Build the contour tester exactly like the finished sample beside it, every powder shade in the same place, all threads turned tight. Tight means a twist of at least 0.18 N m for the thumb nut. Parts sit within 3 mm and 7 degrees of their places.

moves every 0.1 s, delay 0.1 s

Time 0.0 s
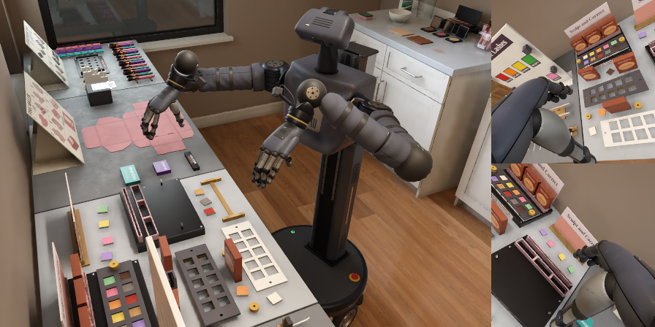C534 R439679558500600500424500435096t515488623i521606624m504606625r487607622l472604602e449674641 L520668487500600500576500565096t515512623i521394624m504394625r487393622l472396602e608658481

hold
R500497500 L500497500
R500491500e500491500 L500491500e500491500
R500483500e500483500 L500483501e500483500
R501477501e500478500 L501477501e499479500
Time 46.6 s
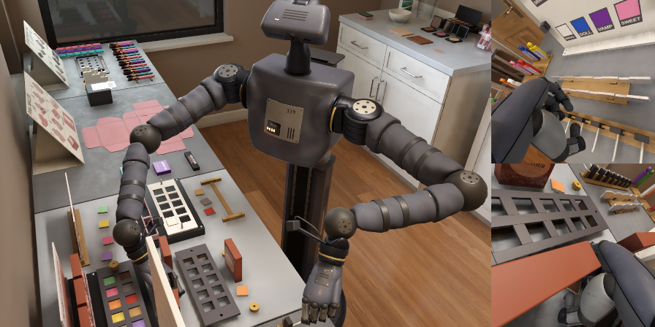C534 R447757459500600500584500446025t517519606i517574607m506544574r490540566l479539559e426678542 L540715410500600500541500591010t517471606i517435608m506456574r490460566l478461559e629658453

Rt500504500i500497501
Rt501509500i501493501
Rt500502500i500498500m500500499r500500499
Rt500502499i500497499m500500497r500500497l500500497
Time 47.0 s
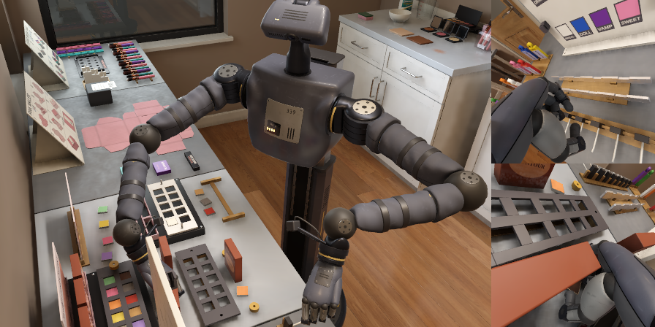C534 R447757459500600500584500446018t517525606i517570607m506544574r490540566l479539559e426678542 L540715410500600500541500591010t517471606i517435608m506456574r490460566l478461559e629658453

Rt500501499
Rt500502500m500500497r500500497
Rt500503500i500497500m500500497r500500497l501501498
Rm500500497r500500497l501501498
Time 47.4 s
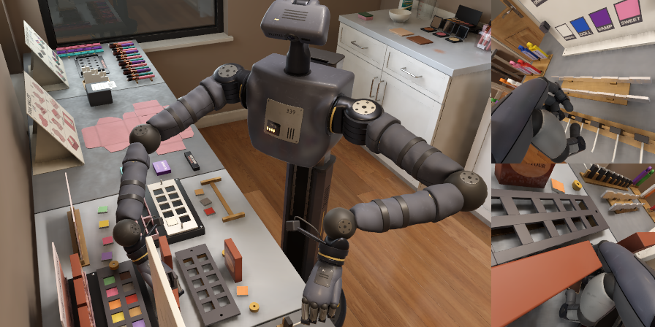C534 R447757459500600500584500446017t517525606i517569606m506544570r490540563l479539556e426678542 L540715410500600500541500591010t517471606i517435608m506456574r490460566l478461559e629658453

Rm500500497r500500497l500501498
Rt500503500i500497500m500500497r500501498l500500498
R499499500m500500497r500501498l500501498
R498490499m500501498
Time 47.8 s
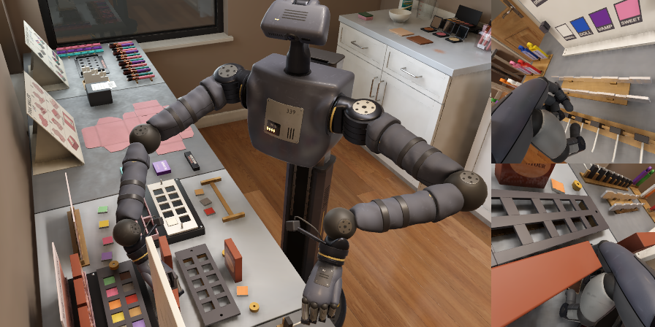C534 R447757459500600500584500446016t517525606i517569607m506544566r490540559l479541554e426678542 L540715410500600500541500591010t517471606i517435608m506456574r490460566l478461559e629658453

R496479497500501500500t501504499i501496499r500501499e494485502
R492464496499504500500e489478504
R488454498500506500500e486473510
R485451508500506500500r499501499e482471517
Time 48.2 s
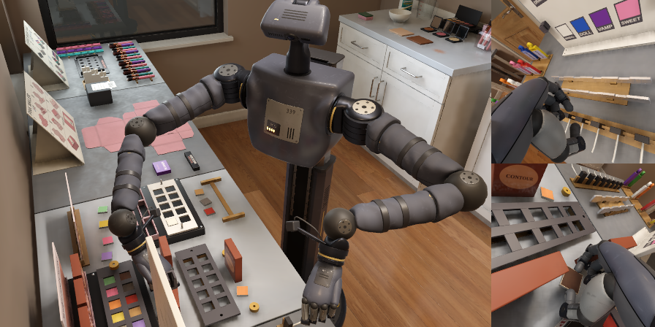C534 R445748458500600500583500444017t517525606i517568607m506545565r490541558l479541553e423672543 L540715410500600500541500591010t517471606i517435608m506456574r490460566l478461559e629658453

R484454518500506500500e480472526
R484459528500506500500e479474536
R486464536500506500500e481477541
R488471543500506499500e483481549
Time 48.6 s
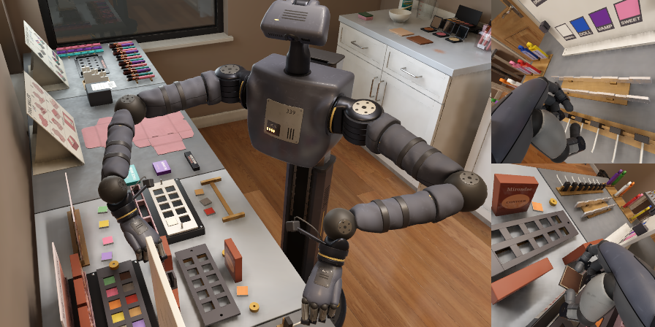C534 R438726467499600499576500435017t517525606i518568607m506545565r490542557l478542552e414660555 L540715410500600500541500591010t517471606i517435608m506456574r490460566l478461559e629658453

R489476546500506499500e487485550
R490483549501506500500e491489553
R490485550501506500500e495490554
R492491552501506499500e499494555
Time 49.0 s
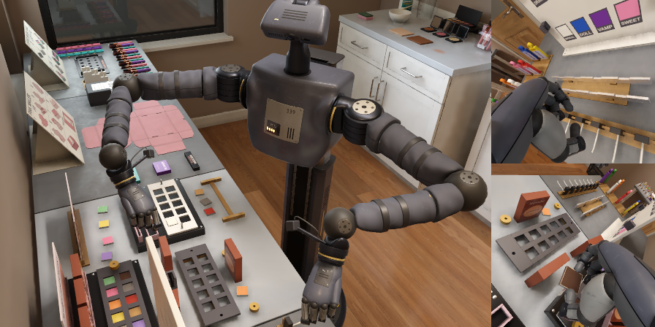C534 R433716488499600499570500428017t517525606i518568607m506545565r490542557l478542552e408652578 L540714410500600500541500591010t517471606i517435608m506456574r490460566l478461559e629658453

R493493552501505499500
R494497553500505500500
R495500553500506500500
R497504553501506500500
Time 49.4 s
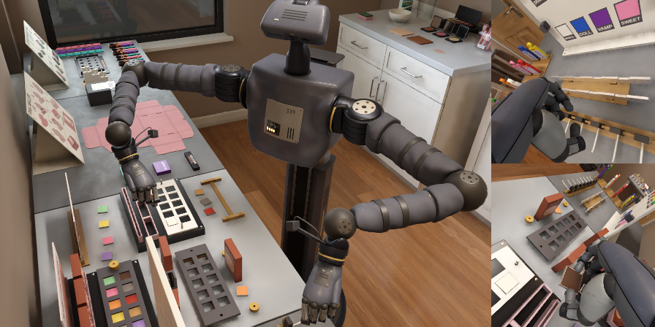C534 R430714512499600499563500422016t517525606i518568607m506545565r490542557l478542552e410651603 L540715410500600500541500591010t517471606i517435608m506456574r490460566l478461559e629658453

R497507552501506500500
R498511551501506499500
R499515551501506499500
R501519550500506500500
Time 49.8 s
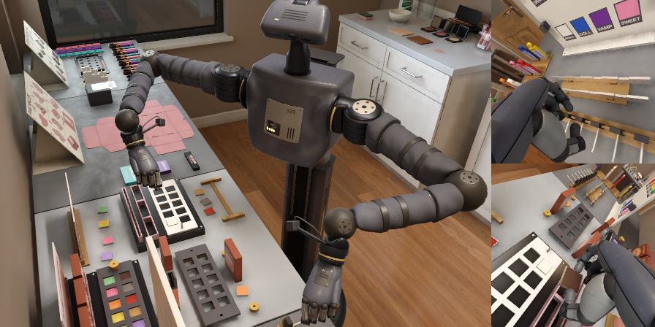C534 R429717535500600500555500417016t517525606i518568607m506545565r490542557l478542552e420652627 L540715410500600500541500591010t517471606i517435608m506456574r490460566l478461559e629658453

R502523548500506500500e532500539 Le500499500
R504527545501506500500e530499531
R506531541501505500500e526497526
R508537536500505500500e520497519
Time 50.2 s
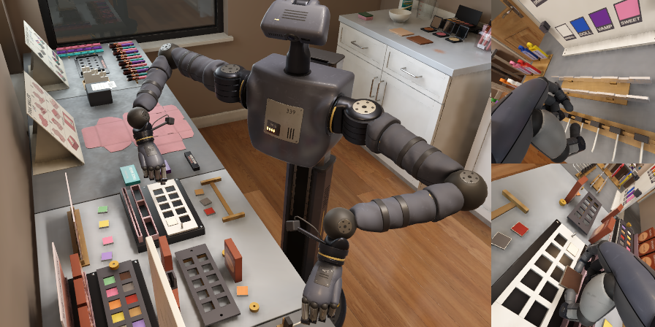C534 R430728556500600500547500412016t517525606i518568607m506545565r490542557l478542552e434651645 L540715411500600500541500591010t517471606i517435608m506456574r490460566l478461559e629657453

R508539530500506500500e513498512
R506534521500505500500e504500505
R504526513
R502514505501501500500
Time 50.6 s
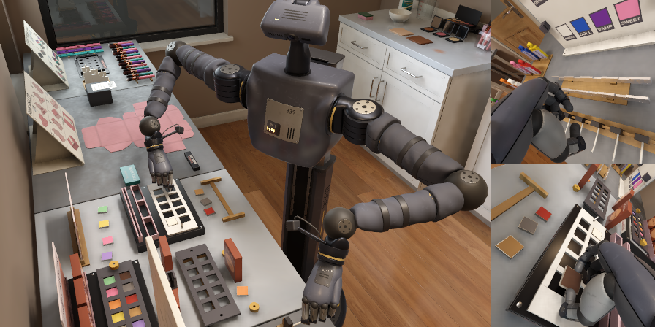C534 R434744567500600499540499409016t517525606i518568607m506545565r490542557l478542552e440651650 L540714411500600500541500591010t517471606i517435608m506456574r490460566l478461559e629657453

R501504501
hold
hold
hold
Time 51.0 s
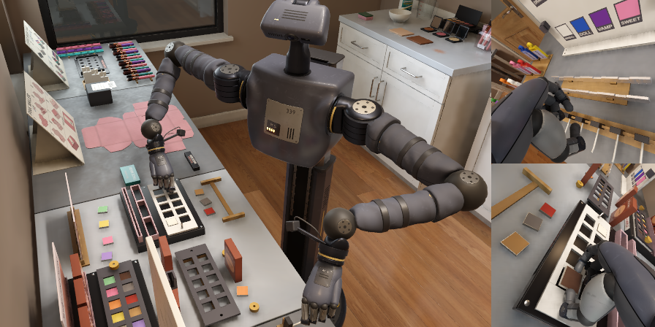C534 R434746568500600500540500408016t517525606i518568607m506545565r490542557l478542552e439651650 L540715410500600500541500591010t517471606i517435608m506456574r490460566l478461559e629657453

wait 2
R500499499
hold
R500500500
hold
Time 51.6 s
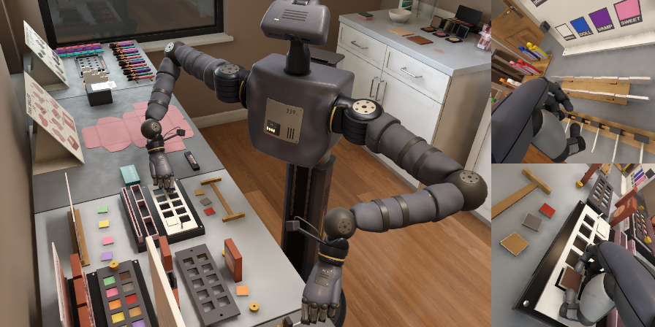C534 R434746568500600500540500408016t517525606i518568607m506545565r490542557l478542552e439651649 L540715410500600500541500591010t517471606i517435608m506456574r490460566l478461559e629657453

hold
R500502500499501500500
R500503500
R500504500
R501504500
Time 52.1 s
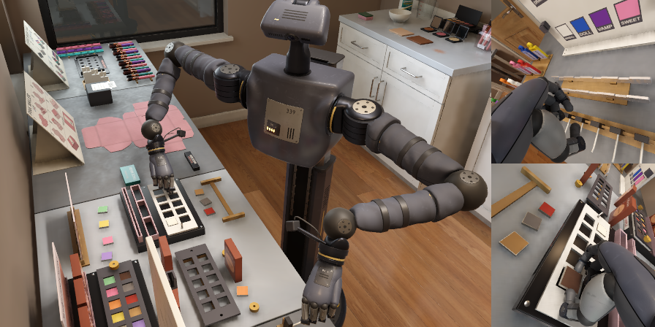C534 R434747568500600499539500408016t517525606i518568607m506545565r490542557l478542552e439651649 L540715410500600500541500591010t517471606i517435608m506456574r490460566l478461559e629657453

hold
R500501500
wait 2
Rt500502500i500498500
Rt500500501i500499500
Rt500498500i500502500
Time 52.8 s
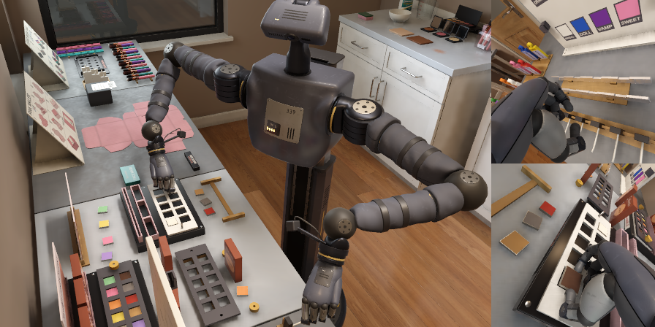C534 R434748568500600500539500408017t517525606i518568607m506545565r490542557l478542552e438651649 L540715410500600500541500591010t517471606i517435608m506456574r490460566l478461559e629657453

Rt500497500i500503500
hold
hold
R500498500
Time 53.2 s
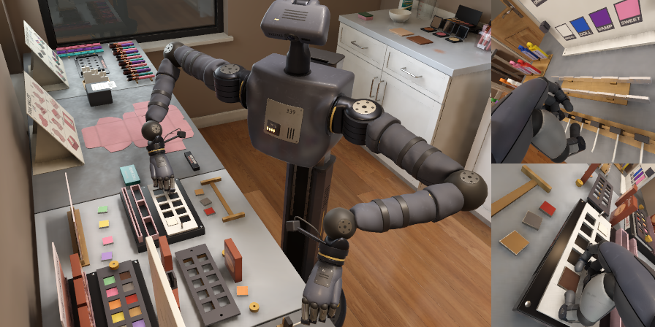C534 R434748568500600500539500408020t517523606i518570607m506545565r490542557l478542552e438651649 L540715410500600500541500591010t517471606i517435608m506456574r490460566l478461559e629657453

R500494500t500498500
R496488499500501500500m500499503r500500502l500500502
R490481497500502500500t499500500i499501500m500499505r500499504l500500503
R478478492500503500500m500499507l501498505
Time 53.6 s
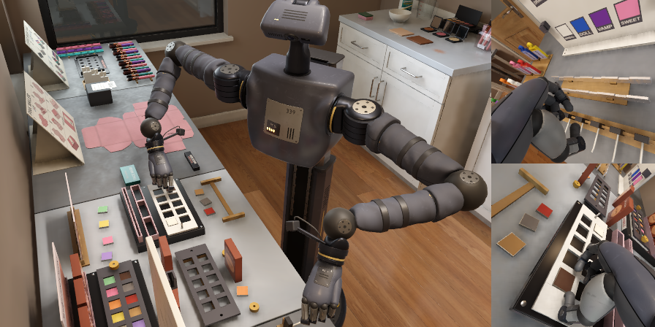C534 R433744567500600500538500408022t517521606i517571607m506544567r490542559l478542554e440651650 L540715410500600500541500591010t517471606i517435608m506456574r490460566l478461559e629657453

R464480487500505500500l500499503
R454485483500505500500m500500504r500500502
R451490482500505499500r500500502l500500502
R450496482500505500500r500500502
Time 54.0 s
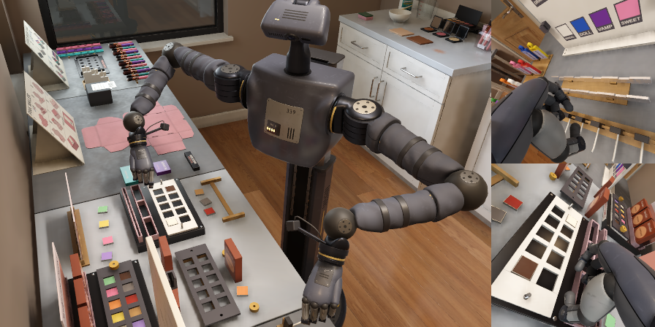C534 R419736562500600499533500406021t516522606i517572607m506543573r490541562l478540557e437651648 L540714410500600500541500591010t517471606i517435608m506456574r490460566l478461559e629657453

R450500483500505501500r500500502
R451504483500505500500r500500502l501499501
R452509483500505500500
R455517484500505501500r500499501
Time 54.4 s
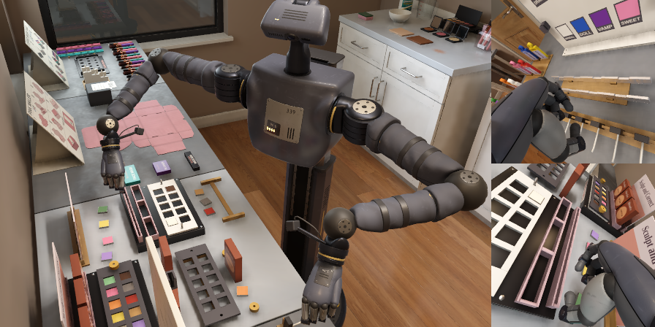C534 R394737554501600499525499403021t516522606i517572607m506544574r490541565l478539559e426653636 L540714410500600500541500591010t517471606i517435608m506456574r490460566l478461559e629657453

R460526486501505501500
R471530490501504501500
R484528495500503501500
R494521499500502501500
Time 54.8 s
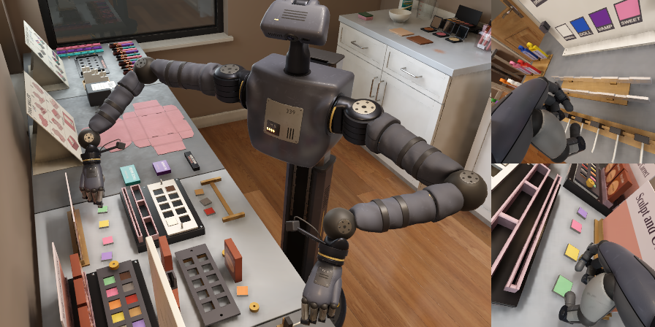C534 R380746548501600500519500402021t516522606i517572607m506544574r490540566l479539560e416655620 L540715410500600500541500591010t517471606i517435608m506456574r490460566l478461559e629657453

hold
R501502501
hold
hold
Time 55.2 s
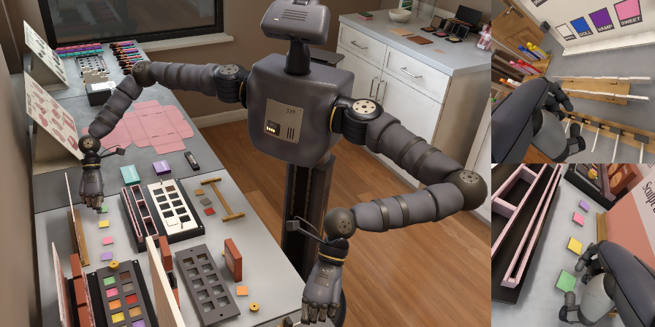C534 R378752548500600500517500401021t516522606i517572607m506544574r490540566l479539560e415656616 L540715410500600500541500591010t517471606i517435608m506456574r490460566l478461559e629657453

hold
R500503499t500497500i500502500
R501507499
R501511499
R500513500
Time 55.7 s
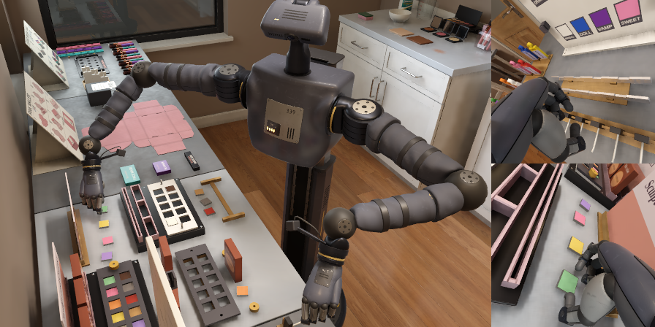C534 R378753548500600500517500401024t516520606i517574607m506544574r490540566l479539560e414657616 L540715410500600500541500591010t517471606i517435608m506456574r490460566l478461559e629657453

R500508500
hold
hold
Ri500501501
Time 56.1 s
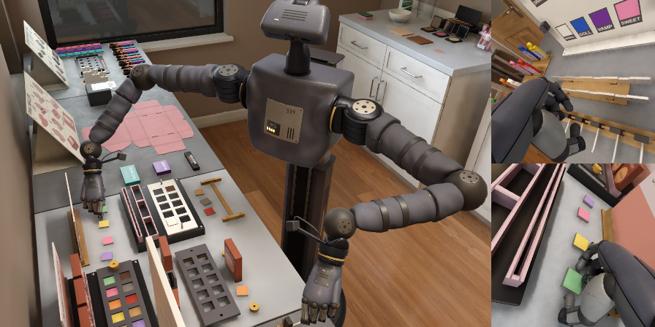C534 R378757548500600500517500401025t517519606i517574607m506544574r490540566l479539560e414658614 L540715410500600500541500591010t517471606i517435608m506456574r490460566l478461559e629657453

R500501500
Rt501508500i500496501
Rt501510500
Ri500495500
Rt499499500i500498500
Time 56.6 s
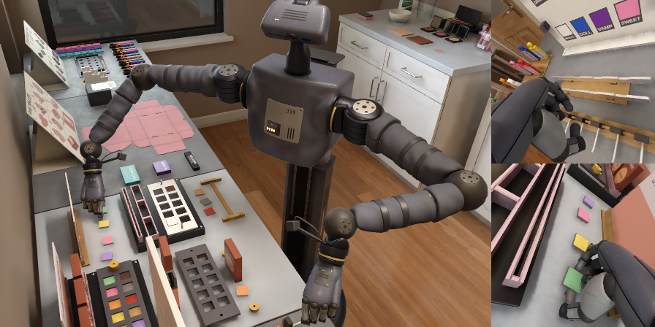C534 R378756547500600500517500401016t517527607i517571607m506544574r490540566l479539560e414658614 L540715410500600500541500591010t517471606i517435608m506456574r490460566l478461559e629657453

R500501501500500499500t499496499
Rt500499499i501496499m500500497r500500497l500500497
R500501501500500500500l501500497
Rt500503499i500496499m500500497r500500497
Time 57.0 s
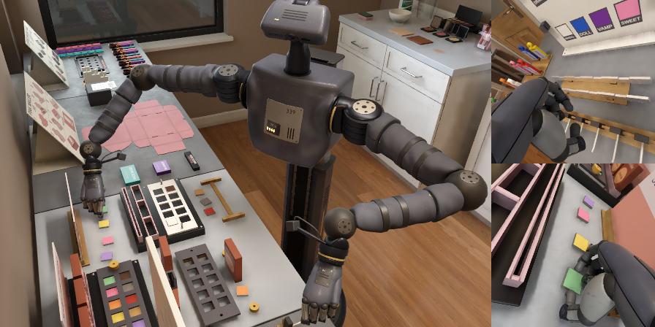C534 R378757548501600500517500401018t517524606i517569607m506544573r490540565l479539559e414659614 L540715410500600500541500591010t517471606i517435608m506456574r490460566l478461559e629657453

R500495500m500500497r500500497l501501498
R500486500t500503500i500496500m500500497l500500498
R504473502500498500500m500500497r500500497l500500498
R512461504500496500500t501504499m500500497r500501498l500500498
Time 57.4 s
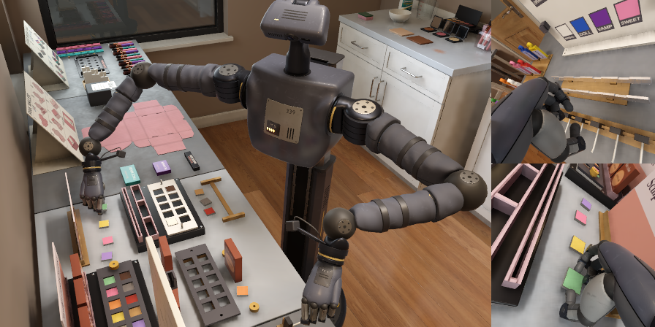C534 R379753548501600500517500402016t517525606i517568608m506544568r490540561l479539555e414657615 L540715410500600500541500591010t517471606i517435608m506456574r490460566l478461559e629657453

R522459507500495500500m500500497r500501498
R533466512500494500500
R541478515500494500500t500503499i501496498m500501499r500501499l500501499
R545489515500494499500
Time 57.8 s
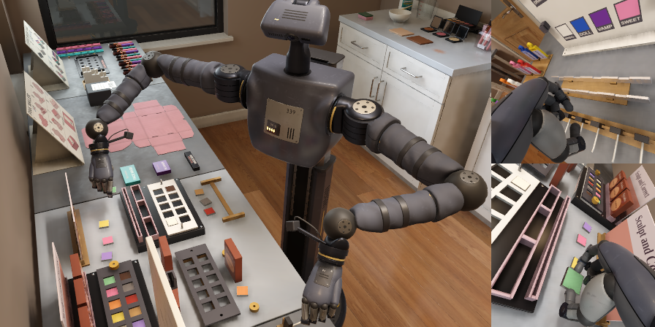C534 R390737552500600500525500403016t517525606i517568608m506544565r490541558l479540553e421653629 L540715410500600500541500591010t517471606i517435608m506456574r490460566l478461559e629657453

R548499516500494499500
R548505516500495499500r500501499l500501499
R547511516500495499500
R545516515500494500500
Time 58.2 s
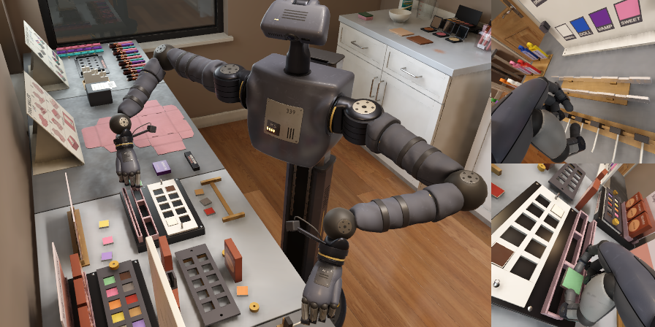C534 R411737559500600500533500406016t517525606i517568607m506545565r490542557l478541552e430651641 L540715410500600500541500591010t517471606i517435608m506456574r490460566l478461559e629657453

R536518512500495500500
R522519507500497499500
R510516504
hold
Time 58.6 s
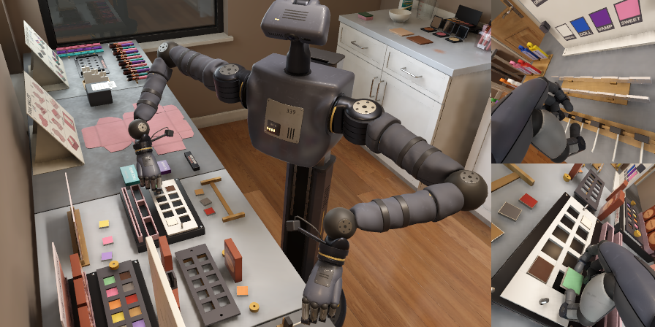C534 R425745563500600500539500408016t517525606i517568607m506545565r490542557l478541552e433649644 L540715410500600500541500591010t517471606i517435608m506456574r490460566l478461559e629657453

R501501500
hold
hold
R500502500
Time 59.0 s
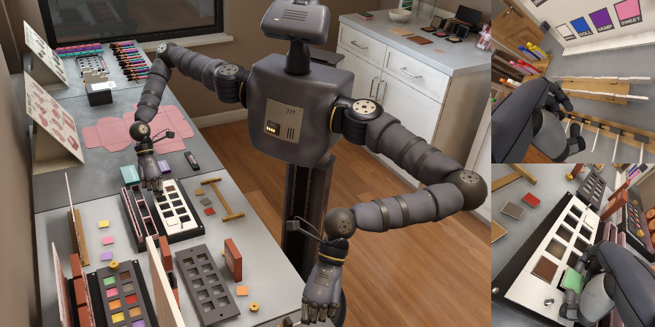C534 R425746564501600500539500408016t517525606i517568607m506545565r490542557l478541552e433650644 L540715410500600500541500591010t517471606i517435608m506456574r490460566l478461559e629657453

R500504500500501501500
R500505500
R500504500
hold
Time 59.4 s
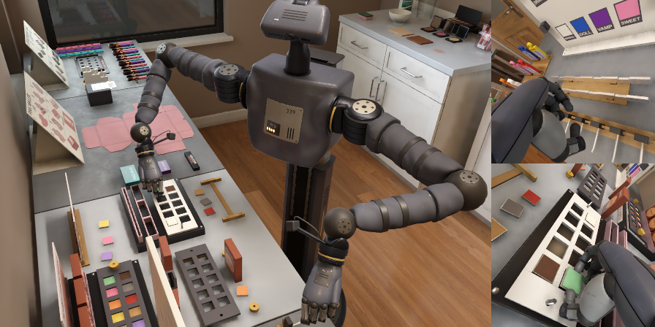C534 R425747564500600500538500408016t517525606i517568607m506545565r490542557l478541552e432650643 L540715410500600500541500591010t517471606i517435608m506456574r490460566l478461559e629657453

hold
Ri500497499
Rt500501500i500499500
Rt500499500i500501500
Rt500498500i500502500
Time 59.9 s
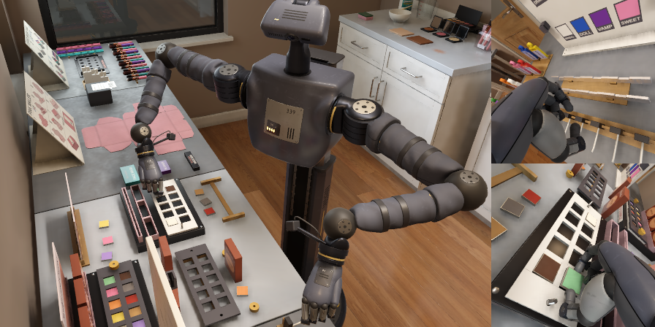C534 R425748564500600500538500408017t517525606i517568607m506545565r490542557l478541552e432650643 L540715410500600500541500591010t517471606i517435608m506456574r490460566l478461559e629657453

Rt500497500i500503500
hold
hold
R500496500
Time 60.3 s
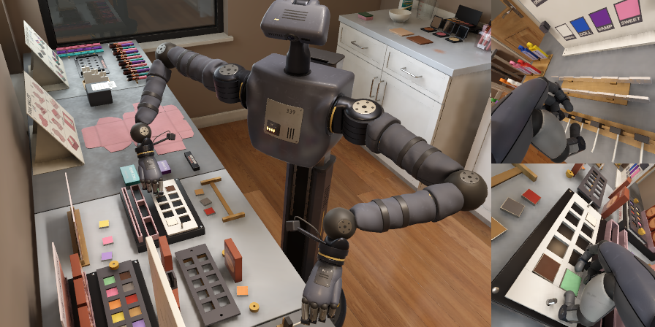C534 R425748564500600500538500408021t517522607i517571607m506545565r490542557l478541552e432650643 L540715410500600500541500591010t517471606i517435608m506456574r490460566l478461559e629657453

R499491499
R493484494500501500500m500499503r500499502l500500501
R485479487500502500500t499500500m500499506r500499504l501497503
R474482477500502500500m500500506l501498504
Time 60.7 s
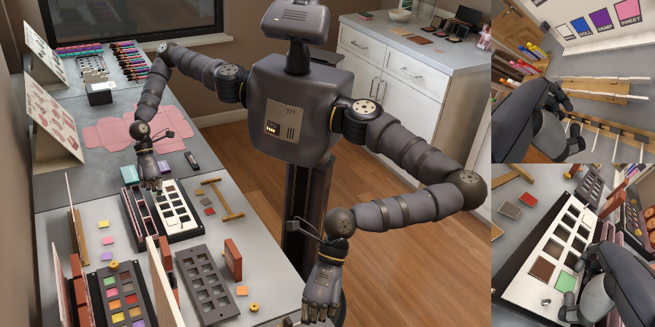C534 R424744562500600500538500407021t517522607i517572607m506544566r490542558l478541552e433649644 L540715410500600500541500591010t517471606i517435608m506456574r490460566l478461559e629657453

R464489469500503499500m500500505l500499502
R459496465500504499500m500500503r500500502l500500502
R458501465500504500500m500500502
R459505465500503501500r500500502
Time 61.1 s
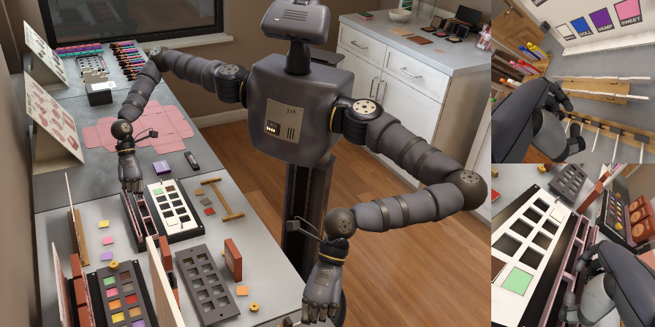C534 R409738550501600500533500406021t517522607i517572607m506544573r490541562l478539556e425652635 L540715410500600500541500591010t517471606i517435608m506456574r490460566l478461559e629657453

R460509466500503501500m500500501r500500502l500500502
R462515467500504500500
R465521470500504500500r500500502e483510457
R476525480500503501500l501500501e489509466
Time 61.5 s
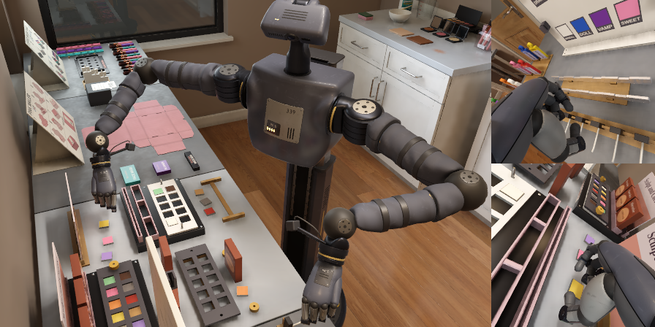C534 R391742535501600500528500404021t517522607i517572607m506544574r490541564l478539558e415656617 L540715410500600500541500591010t517471606i517435608m506456574r490460566l478461559e629657453

R487523490l501500501e494509478
R496515498r500499501
hold
hold
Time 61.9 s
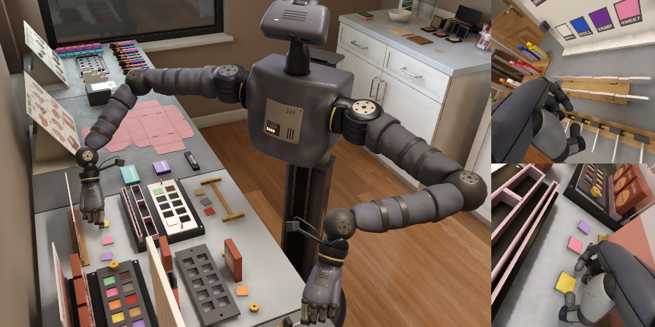C534 R384751529501600500526500403021t517522607i517572607m506544574r490541566l479539559e411660606 L540715410500600500541500591010t517471606i517435608m506456574r490460566l478461559e629657453

hold
hold
hold
R500500501
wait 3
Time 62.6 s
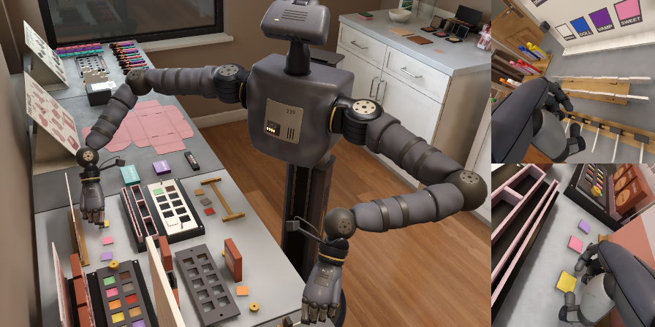C534 R384751529500600500526500403021t517522607i517572607m506544574r490540566l479539559e411660606 L540715410500600500541500591010t517471606i517435608m506456574r490460566l478461559e629657453

R500504500t500497500i499503500
R501508500500501500500
R501512500
R500513500
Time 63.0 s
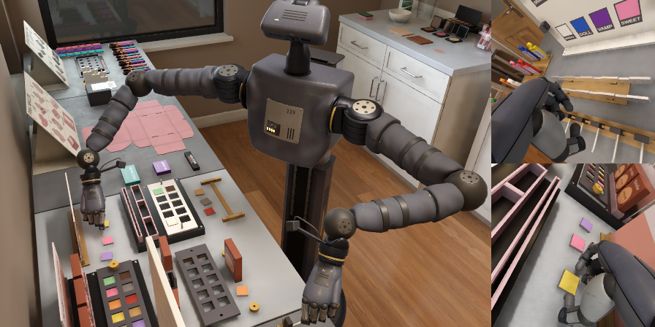C534 R384753529500600500525500403024t517520607i516574607m506544574r490540566l479539559e411661605 L540715410500600500541500591010t517471606i517435608m506456574r490460566l478461559e629657453

R500508500
hold
R500501500
hold
Rt500504500i500497501
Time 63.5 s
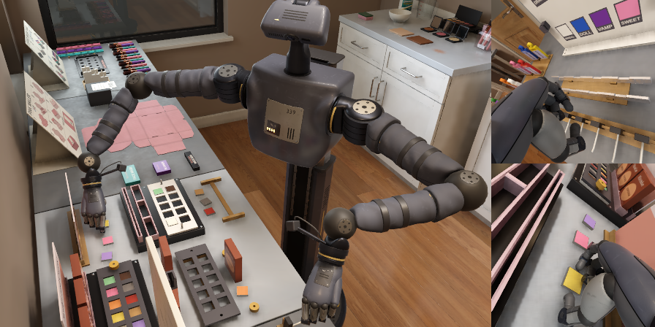C534 R384757529500600500525500403025t517519606i516574607m506544574r490540566l479539559e411662604 L540715410500600500541500591010t517471606i517435608m506456574r490460566l478461559e629657453

Rt501509500i501493501
Rt500502500i500498500m500500499r500500499
Rt500503499i500497499m500500497r500500497l500500497
Ri500498499
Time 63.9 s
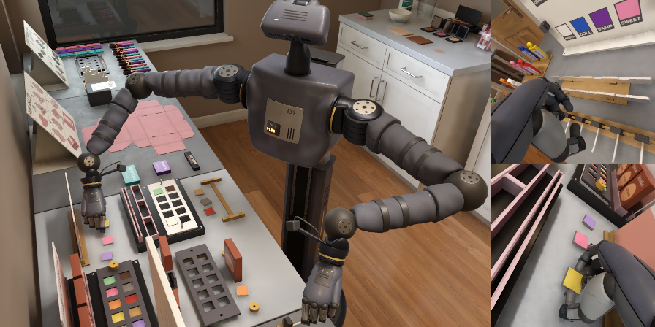C534 R384757529500600500525500403018t517524607i517570607m506544574r490540566l479539559e411662604 L540715410500600500541500591010t517471606i517435608m506456574r490460566l478461559e629657453

Rm500500497r500500497
Rt500502500i500497500m500500497r500500497l501501498
Rt500503500m500500497l501501498
Ri500497500m500500497r500500497l500501498
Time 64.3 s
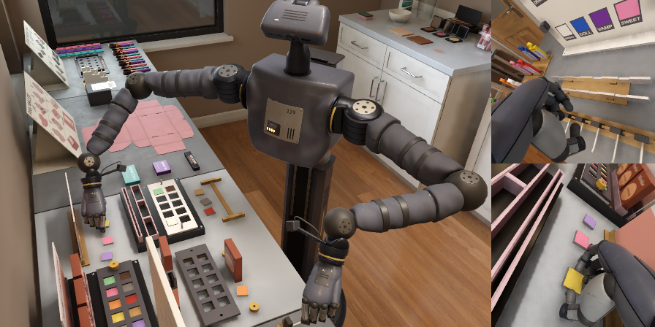C534 R384757529500600500525500403017t517525606i517569607m506544569r491540561l479540555e411662604 L540715410500600500541500591010t517471606i517435608m506456574r490460566l478461559e629657453

Rm500500497l500500498
R500499500t501503499i501496499m500500497r499501498l500500498
R501491500m500501498l500501498
R504480500500499500500
